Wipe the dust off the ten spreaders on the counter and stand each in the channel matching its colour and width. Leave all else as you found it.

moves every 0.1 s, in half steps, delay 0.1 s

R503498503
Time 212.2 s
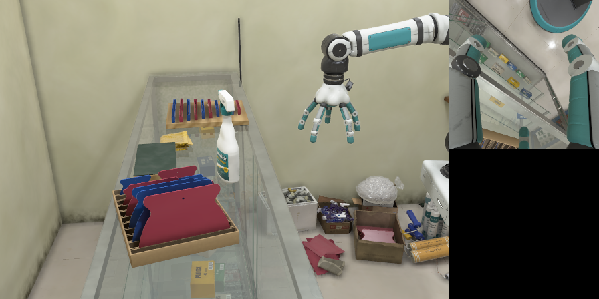C523 R579628585500600500489500401158t500410647i585472647m553573647r447573647l415472647e680558594

R503496503
R501490503e500492500
R501482503e500482500
R502474501e500474500
R504468501e500468500
R503460503e500462500
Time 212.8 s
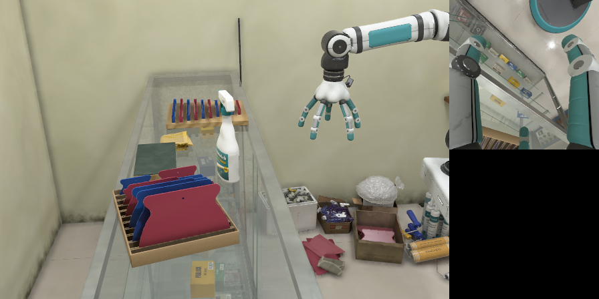C523 R579623585500600500489500401158t500410647i585472647m553573647r447573647l415472647e680553594

R503452503e500458500
R503446503e500458500
R501448503e500458500
R501454503e500458500
R503456503e500458500
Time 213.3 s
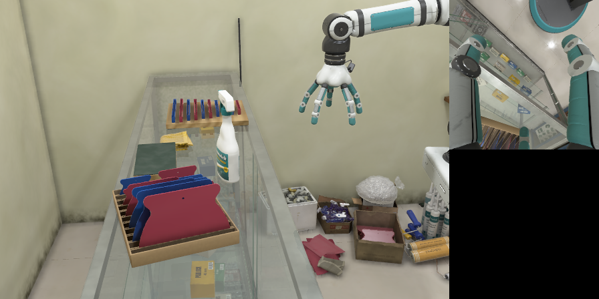C523 R579611585500600500489500401158t500410647i585472647m553573647r447573647l415472647e680542594

R503460503e500458500
R503458503e500458500
R502456501e500458500
R502456501e500458500
R503456503e500458500
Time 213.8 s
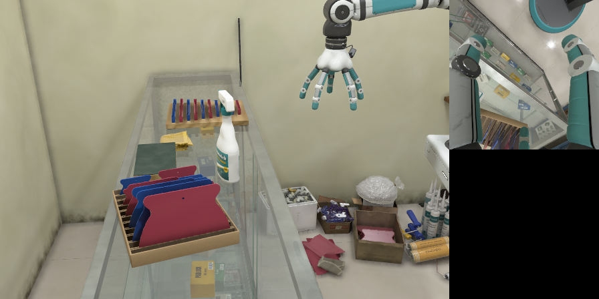C523 R579600585500600500489500401158t500410647i585472647m553573647r447573647l415472647e680531594

R503458503e500458500
R503456503e500458500
R503456503e500458500
R503456503e500458500
R503458503e500458500
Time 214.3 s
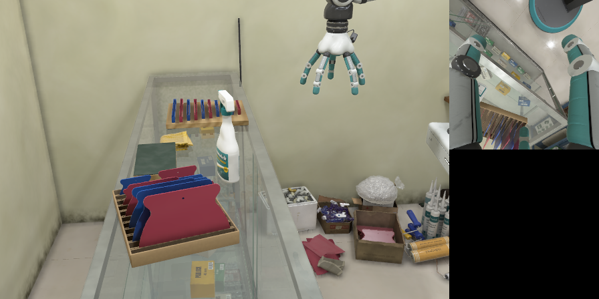C523 R579588585500600500489500401158t500410647i585472647m553573647r447573647l415472647e680520594

R501456503e500458500
R501456503e500458500
R503458503e500458500
R503458503e500458500
R503456503e500458500
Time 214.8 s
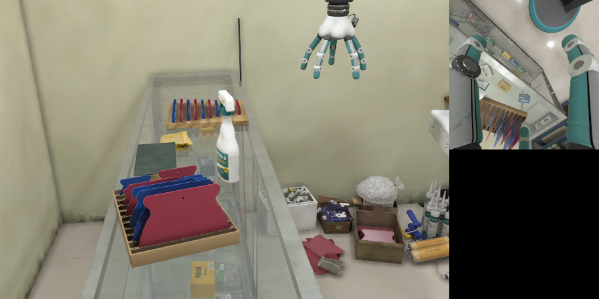C523 R579577585500600500489500401158t500410647i585472647m553573647r447573647l415472647e680509594

R504458501e500458500
R504458501e500458500
R503456503e500458500
R503454503e500458500
R503454503e500458500
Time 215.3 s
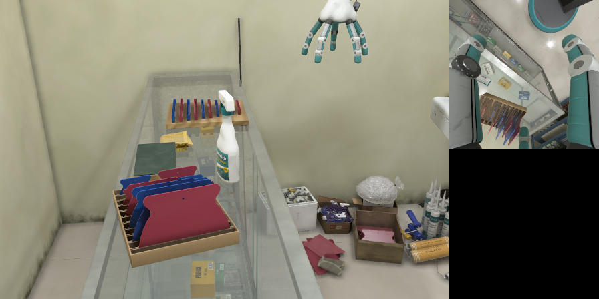C523 R579566585500600500489500401158t500410647i585472647m553573647r447573647l415472647e680497594

R503456503e500458500
R503460503e500458500
R503458503e500458500
R501456503e500458500
R501458503e500458500
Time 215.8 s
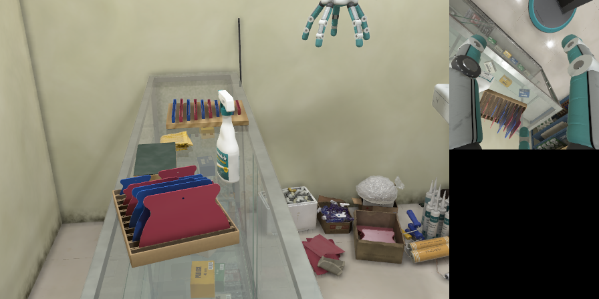C523 R579555585500600500489500401158t500410647i585472647m553573647r447573647l415472647e680486594

R503466503e500458500
R503476503e500466500
R503484503e500478500
R503490503
hold
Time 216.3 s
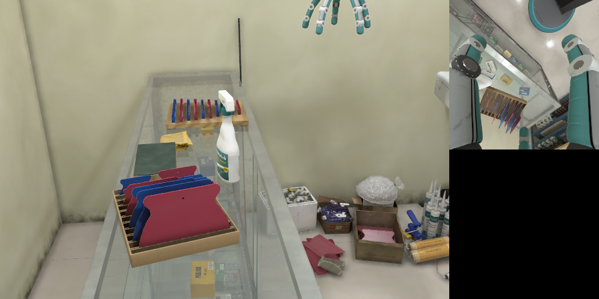C523 R579549585500600500489500401158t500410647i585472647m553573647r447573647l415472647e680479594

hold
hold
R510504528498506506500
R517510558499514510500
R531514589498522506500
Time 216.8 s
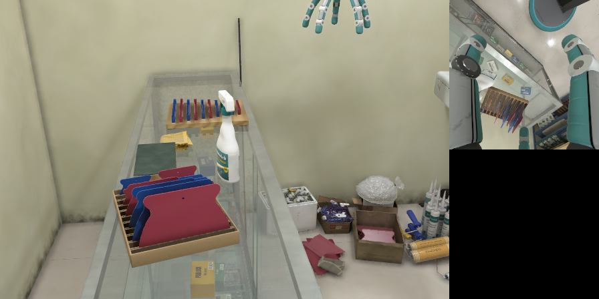C523 R580550591496600500484499401158t500410647i585472647m553573647r447573647l415472647e684478595

R540514607499528497500
R542516620499532491500
R542514625501534492500
R544514625500534494500
R546516626501534496500
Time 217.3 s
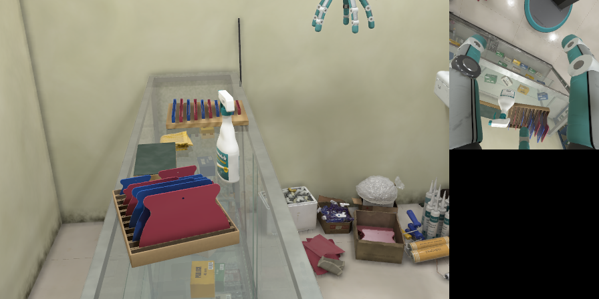C523 R590554621501600498456499410158t500410647i585472647m553573647r447573647l415472647e688478597

R546518626501534496500
R547518624503534497500
R549518624503534499500
R549518624503532499500
R549518623502532501500
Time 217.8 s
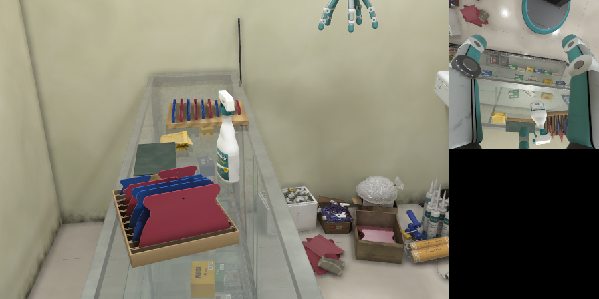C523 R602559654502600498431500427158t500410647i585472647m553573647r447573647l415472647e685478601

R550520621504534501500
R549518616504532501500
R545516604504528501500
R534512580502520501500
R523508553502514501500
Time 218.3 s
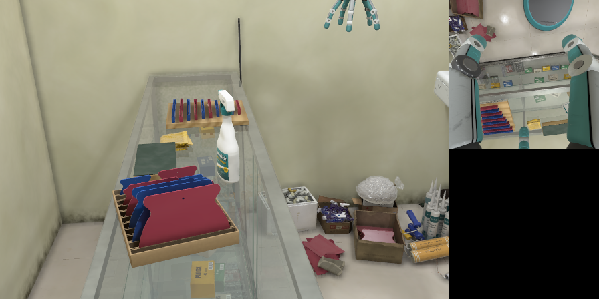C523 R614564682500600499415499448158t500410647i585472647m553573647r447573647l415472647e681480609

R513502525
R505500506503502499500
hold
hold
hold
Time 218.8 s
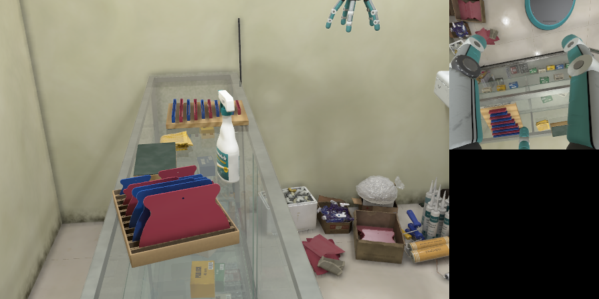C523 R615565685500600500413500451158t500410647i585472647m553573647r447573647l415472647e680480610

R502498501
hold
R504496501
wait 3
B502500501
B506498502
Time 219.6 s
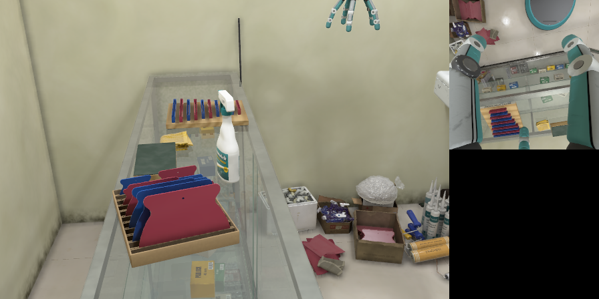C523 R615564685500600500413500450158t500410647i585472647m553573647r447573647l415472647e680480610

B513496504
B520494506
B527493509
B533492511
B538490512
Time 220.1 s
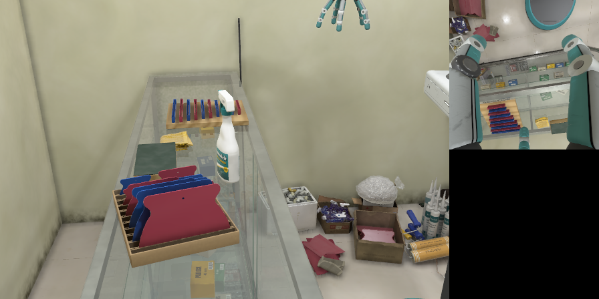C523 R602564687500600500414500448158t500410647i585472647m553573647r447573647l415472647e669480614

B543489513
B547488515
B550487516
B552487517
B553487518
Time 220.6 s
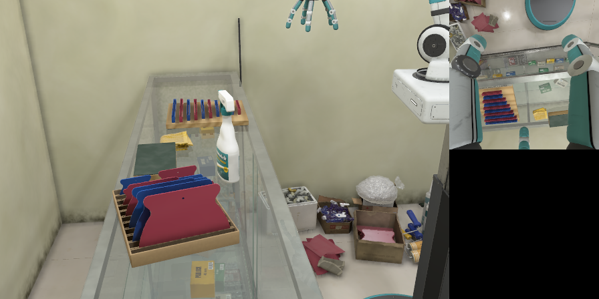C523 R573564690500600500417500443158t500410647i585472647m553573647r447573647l415472647e644480621

B553486518
B553486517
B551487516
B549488516
R503498497 B545488515
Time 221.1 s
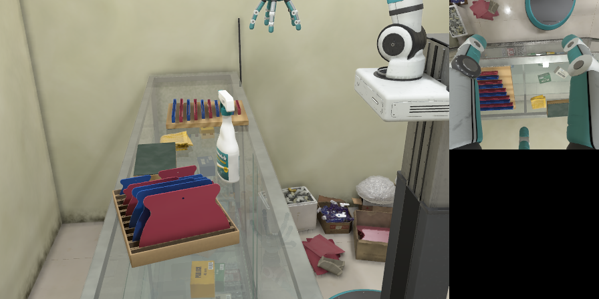C523 R540564691500600500421500438158t500410647i585472647m553573647r447573647l415472647e615480626

B541489513
B536490511
B531492510
B524494508
B517496506
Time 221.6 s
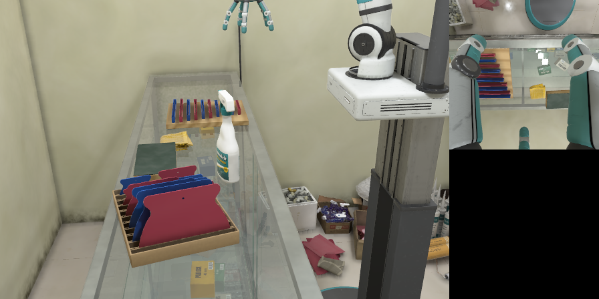C523 R518564691500600500424500435158t500410647i585472647m553573647r447573647l415472647e596480629

B511497504
hold
hold
hold
hold
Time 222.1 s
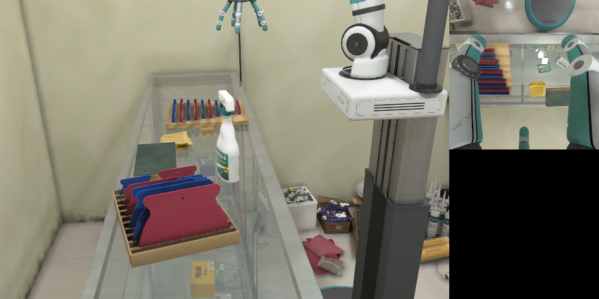C523 R515564690500600500424500435158t500410647i585472647m553573647r447573647l415472647e594480629

hold
hold
hold
hold
R501502498500498500500
R485518493500490500500t500504500i496501500m498497500r502497500l504501500
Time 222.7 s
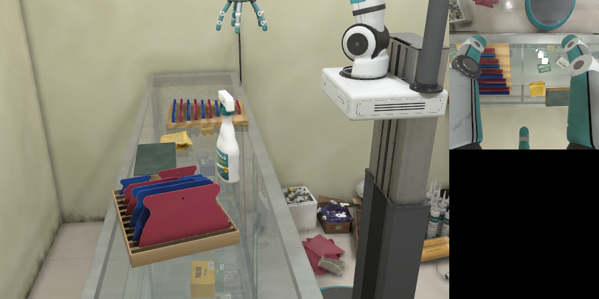C523 R515564690500600500424500435158t500410647i585472647m553573647r447573647l415472647e593480629

R466540487498480499500t500507500i493502500m496494500r504494500l507502500
R445564481497470497500t500510500i491503500m494492500r506492500l509503500
R431584474497462497500t500510500i491503500m494492500r506492500l509503500
R422594469496456499500t500508500i490503500m494492500r506492500l510503500
R420596466498454499500t500506500i490503500m494492500r506492500l510503500
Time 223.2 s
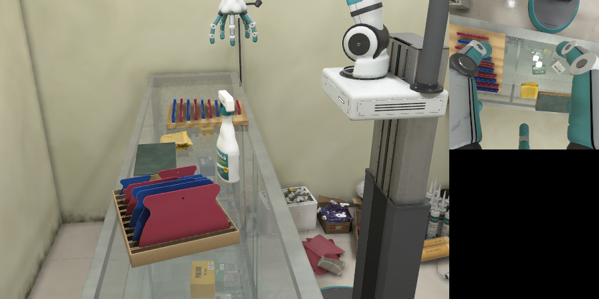C523 R502580685503600498443500418139t500423647i574476647m545563647r455563647l426476647e579485635

R420598466497454501500t500505500i490504500m494491500r506491500l510504500
R423598465499454502500t500506500i490504500m494491500r506491500l510504500
R423598465499456502500t500507500i490504500m494491500r506491500l510504500
R423598465499456502500t500508500i489503500m493491500r507491500l511503500
R423598465499454504500t500508500i489503500m493491500r507491500l511503500
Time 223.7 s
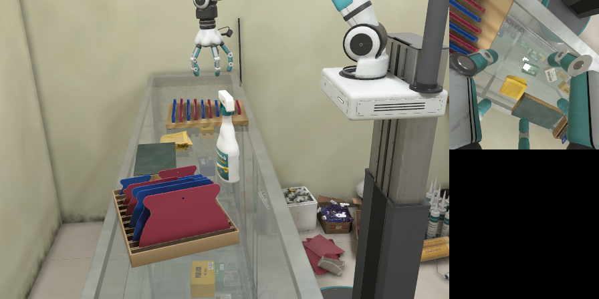C523 R481606676505600498481499402111t500433647i558481647m536549647r464549647l442481647e558498640

R425598464499454504500t500508500i489503500m493491500r507491500l511503500
R426598462500454506500t500508500i489504500m493491500r507491500l511504500
R426598462500454506500t500508500i490503500m494491500r506491500l510503500
R431592466500456506500t500509500i495502500m497495500r503495500l505502500
R438584470502462507500t500510500i496501500m497496500r503496500l504501500
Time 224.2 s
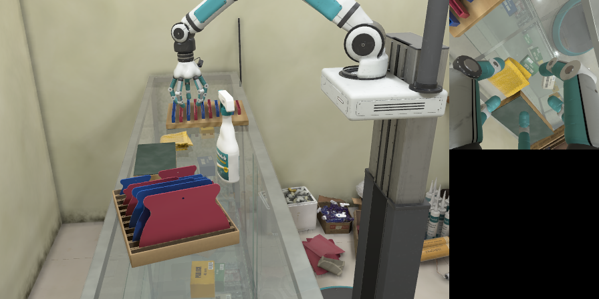C523 R460633667503600499524498403080t500446647i543486647m526536647r474536647l457486647e539517640

R453564477503470505500t500511500
R470542482501480504500t500506498i490503497m494492497r506492497l510503497
R486518491501490504500t500501500i499500500m500500499r500500499l501500500
Rt500502500i499500500m500500499r500500499l501500500
R502498501i504499501m502503501r498503501l496499501
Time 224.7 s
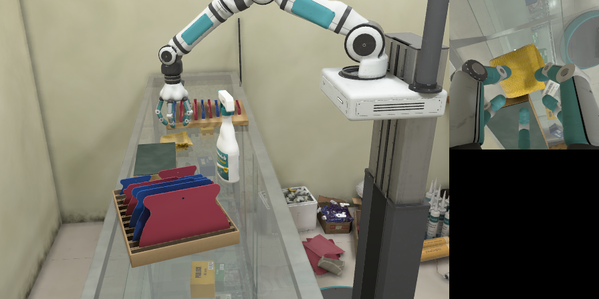C523 R451646662500600500543500410065t500456646i537488646m523531646r477531646l463488646e533526639

Rt500502500
R502502501
R499518497
R496538492
R495554490498500499500
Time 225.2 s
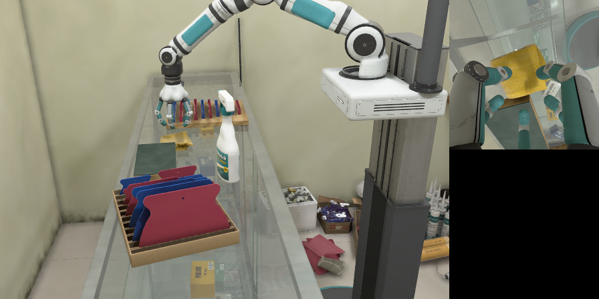C523 R450649661500600500543500410067t500458647i540487647m524533646r476533646l460487647e531529639

R495558490
R498550493
R499538496
R503530499
R503526499
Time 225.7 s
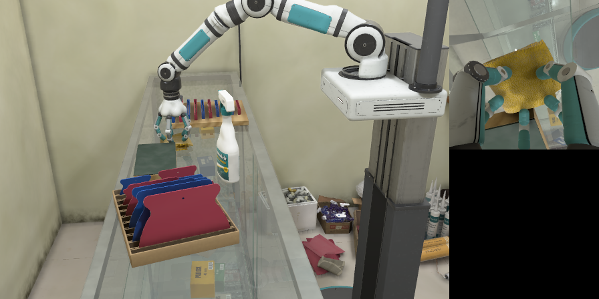C523 R449661660500600499543499410066t500458647i540487647m524533646r477532646l460487647e528538639

R504526499r498502501
hold
Rr497502502
R507522498
R507518498508502496500r496501502
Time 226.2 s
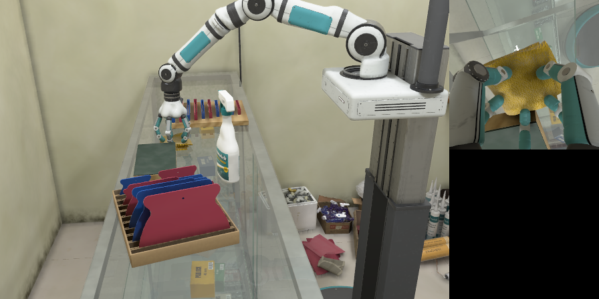C523 R448662660499600496543497410066t500458647i540487647m524533646r478534646l460487647e528539640

R506504500509506497500r496501502
R506492502509516497500r495501502
R504490501507544498500
R504494501505566497500
R504504499503554499500r501499499
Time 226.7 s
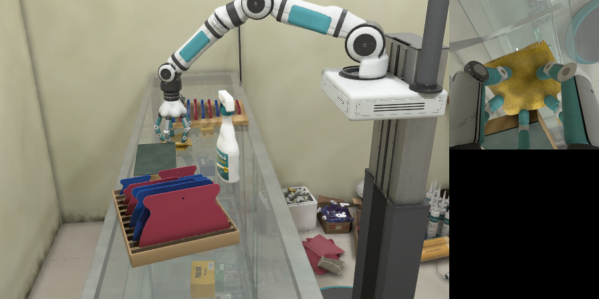C523 R449661660500600498522499402069t500458647i540487647m524533646r473535648l460487647e528538639

R504514499502528501500r502499499
R502516501502512501500
R502514501
R502510501500500500500m501501500
Rr501500499
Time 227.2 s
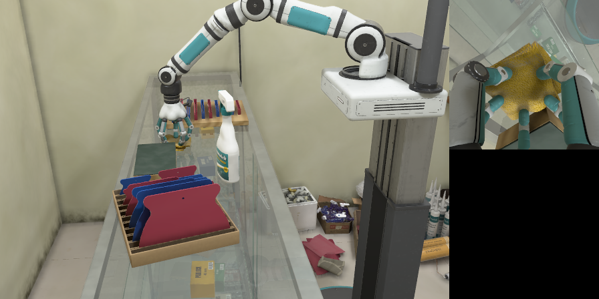C523 R449664660500600500501500400067t500459646i539487646m524533646r475534647l461487646e527540639

Rr501500500
Rt500499500
Rt500501500i499500500m499500501r501499500l501500500
Rt500505500i495501500m497497500r502496500l505501500
Rt500508500i492502500m495494500r504494500l508502500
Rt500510500i490503500m494492500r506492500l510503500
Rt500511500i489504500m493491500r507491500l511504500
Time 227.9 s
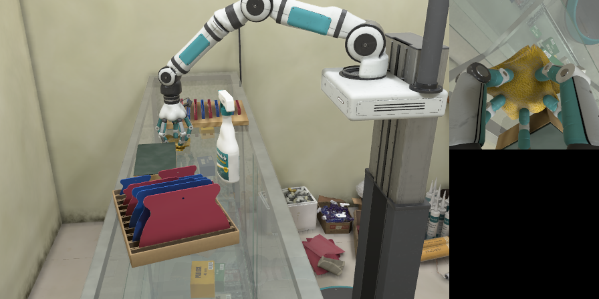C523 R448664660500600500501500400056t500465646i534489646m522529646r478530646l466489646e527540639

Rt500511500i489504500m493491500r507490500l511504500
Rt500504499i494502498m496495498r504495498l506502498
Rt500513494i480506491m488483491r512483491l519507491
Rt500522488i470510481m481474482r519474481l530510481
Rt500522488i469510480m481474481r519474481l530510481
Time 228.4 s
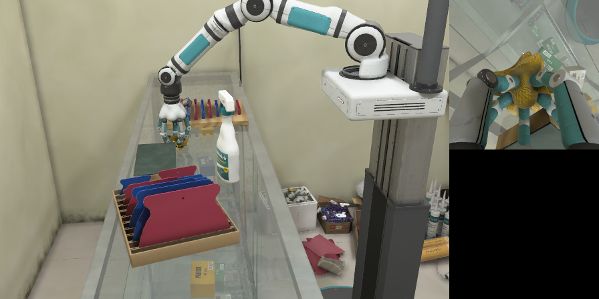C523 R449664660500600500502500400030t500478644i521492645m514519644r486519644l480493644e527540639

Ri474509482l525509483
Rt500516491i475509484m484479484r515479484l523509484
Ri477509485m485480485r514480485l522508485
Rt500515492m486481486r514481486l521508486
Rt500514492i478508486m486481487r513482487l520508487
Ri479508486m486482487
Rt500513493i480508487m487482488r513483488l519507488
Ri480507488m487483488r512483488
Rm488483489r512484489l518507489
Rt500512494i481507489m488484489
hold
Ri482507489m488484490r511485490l517507490
R504500499m489485490
R504480499t500511494i483506490l516506490
R504458501500502500500t500510495i484506491m489486491r510486491l515506491
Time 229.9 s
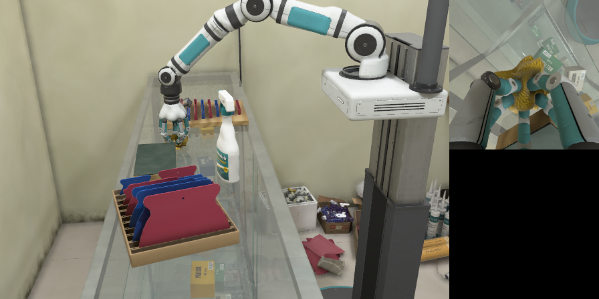C523 R449664660500600500502500400025t500481644i519493644m513517644r488517644l482493644e528539639

R505444506498520499500m490487491
R506446508498540499500i485506491m490487492r509487492l514506492
R506458508499556497500t500509495i485506491r509488492l514505492
R503468503499564497500t500509496i486506492m490489493r508488493l513504493
R499474497499568497500t500508496i487506493r507488493
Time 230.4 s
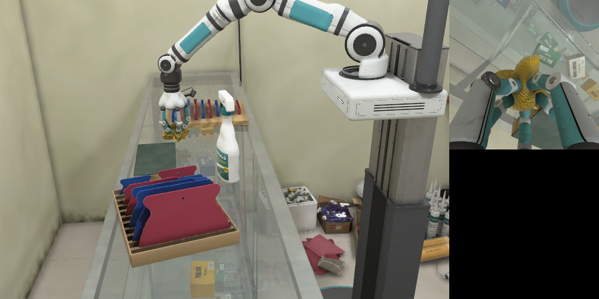C523 R449652662501600499470499404025t500481644i519492645m515516645r490518644l482495644e530531639

R495480488499570497500l512503494
R492484479501570498500i488506493m489491493r505488494
R488488471503570499500t500507497i489506494m489492494r504489495l511502495
R486490466502570501500t500506497l510501495
R486492464502570501500i490506495m489494495r502490496l509501496
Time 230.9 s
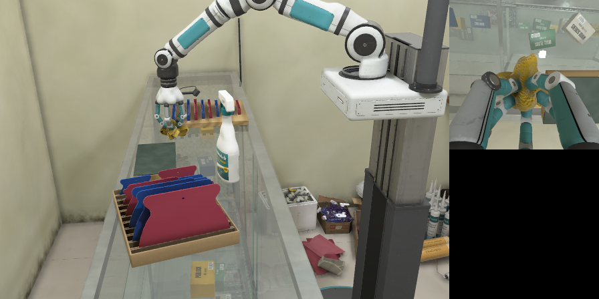C523 R447648657501600499420500440025t500481644i518491645m517514645r492518644l483497644e530531636

R486492464502570501500t500505498i491506496m489495496l508500496
R487492467502570501500t500504498i492506496m490495496r501491496
R489492469500570500500i493506496m491496496r501492497l507500497
R489492469500570500500t500503499i494505497m491497497r500493498l506499498
R489492467502570501500i495505497m492498497l505499498
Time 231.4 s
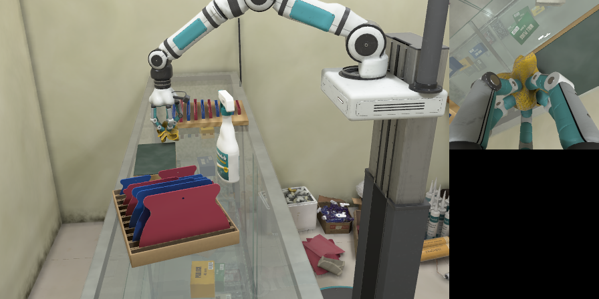C523 R443646648501600500400501500025t500481645i518491645m517514645r492518644l482497644e529531632

R488492465502570501500t500502499i496505498m493499498r499494498l505499498
R488494465502570501500i497504499m494500499r499495499l504499499
R489496467502570501500t500502499i498503499m495501499r499496499l503498499
R491494470502570501500t500501500i499503499m496501500l502498499
R492494472501568503500r499497499l502498499
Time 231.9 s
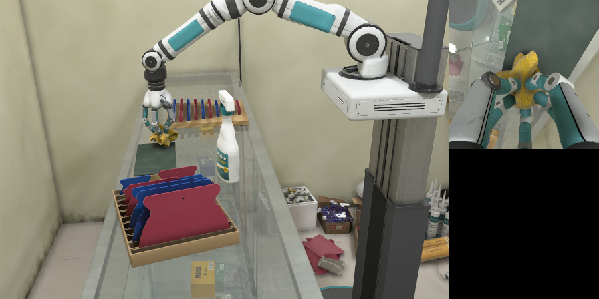C523 R439645639501600501419500559025t500480645i518492645m515514645r489519646l481496645e527533627

R491498474499568502500t500501500i500502499m497502500
R493502477497564501500t500501500i500501500r499498500l501499500
R495512484497552501500i501501500m498502500
R497524489499538502500r499499500
R500534494500520500500t500501500l500499500
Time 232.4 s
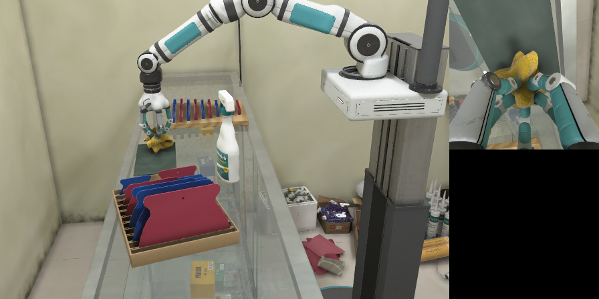C523 R436647633500600500462500592027t500479646i520493646m514516645r488519646l480495646e526536624

R501534498500508500500i500500501m499501501
R502522501
hold
hold
hold
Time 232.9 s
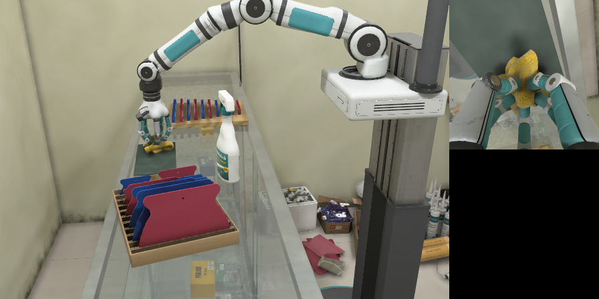C523 R436652632500600501468499595028t500479647i520493646m514517646r487519646l480494646e525539624

R504504501t500489499i506498499m503506499r496505499l494497499
Rt500490499
Rt500489499i506498499r496505499l494498499
Rt500485501i507498500m504507500r494507501l492497501
Rt500483502i508498501m505507501r494508502l491497502
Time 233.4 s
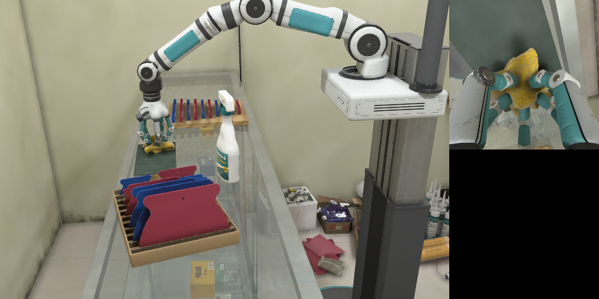C523 R436652632500600501468499595042t500468645i526492645m516522645r484523644l474492644e525539624

Rt500485501i509497501m505508501r493509502l490497502
Ri509497501m506508501r494509501l490497501
Ri509497501m506508501r494508501l491497501
Ri509497500m506508500r494508500l491497500
Ri509497500m505507500r495506500l491497500
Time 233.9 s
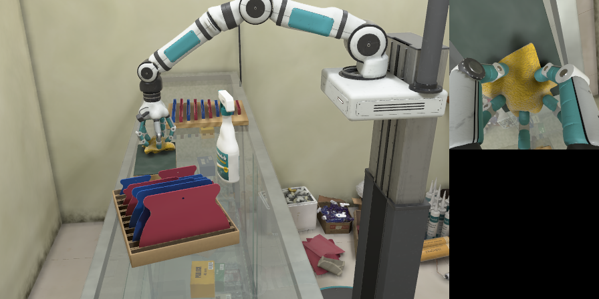C523 R436653632500600501468499595073t500451646i538487647m525534647r475534646l461488646e525539624

Ri507498500
hold
hold
hold
hold
R502478501
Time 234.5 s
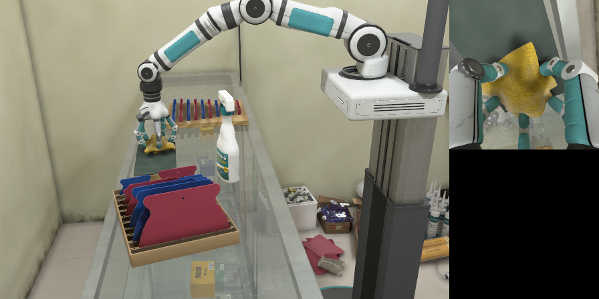C523 R436653632500600501468499595081t500451646i546485647m529539646r471539646l454485646e525539624

R502458501
R502438501
R504432501
R502440501
R504460501
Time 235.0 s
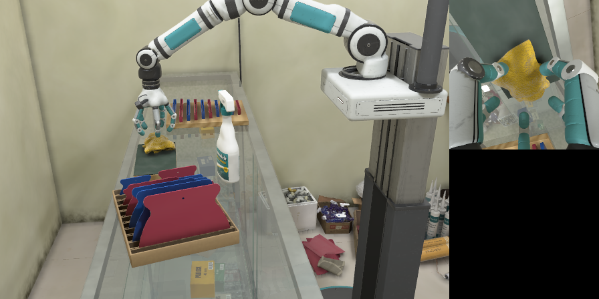C523 R436639632500600501468499595082t500451646i546485647m529539646r471539646l453485646e528531624

R502480501
hold
hold
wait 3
R504496501
hold
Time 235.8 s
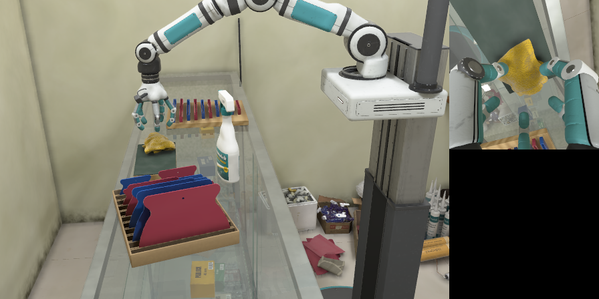C523 R436636632500600501468499595082t500451646i546485647m529539646r471539646l453485646e528530624

R504498501
hold
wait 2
Rt500511502i496501500m497495502r504495502l504501500
Rt500508504
Rt500508503i497501500m496495502
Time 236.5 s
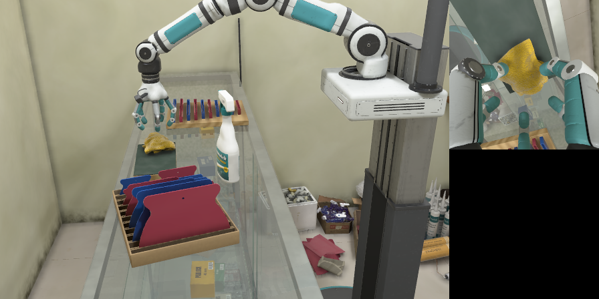C523 R436636632500600501468499595075t500456648i545486647m528537648r473537647l455486646e528530624

Rt500509502m496495502r504495502
Rt500512500m496495501r503495501
Rt500513499m496495501r503495501
Rt500515498m496495501r504495501
Rt500515497m496494500r504495501
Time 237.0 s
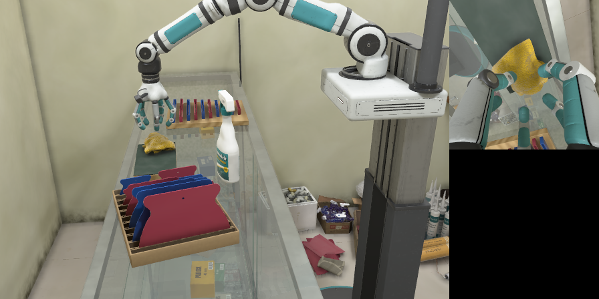C523 R436636632500600501468499595052t500473650i543486647m522530650r478530649l457486646e528530624

Rm495493499r505494500
Rm494492499r505493499
Rm494492498r506492498
Rm494492498r506492498
R503498499500496500500m494492498r506492498
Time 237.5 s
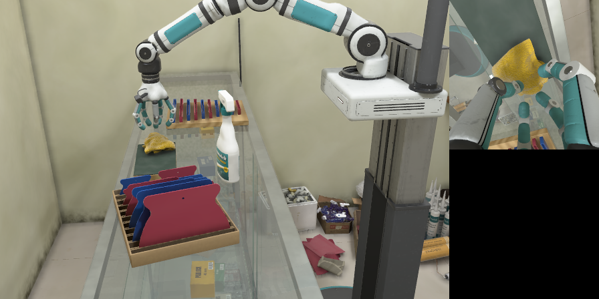C523 R436636632500600501468499595027t500486647i543486647m514520649r485521649l457486646e528530624

R506494481498486499500r504494498
R511490457499472497500m498497499
R516486430497454497500
R518484411497442497500r501499500
R519482399497436497500
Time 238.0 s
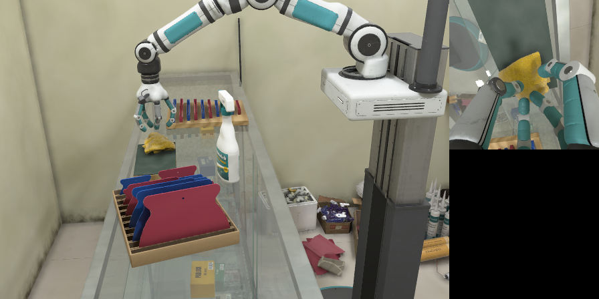C523 R438635621502600499445502583016t500486647i543486647m510513647r490514647l457486646e530527618

R522482398495432496500
R524484398494432498500
R524482398494432498500
R524480397494432498500
R526482397494432498500
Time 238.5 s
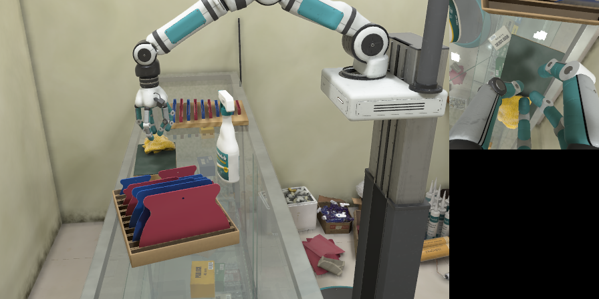C523 R444630593505600498407505535016t500486647i543486647m510513647r490513647l457486646e532523606

R526482399494432500500
R525480401494432500500
R526480403494432500500
R526482403493432502500
R529482402493432502500
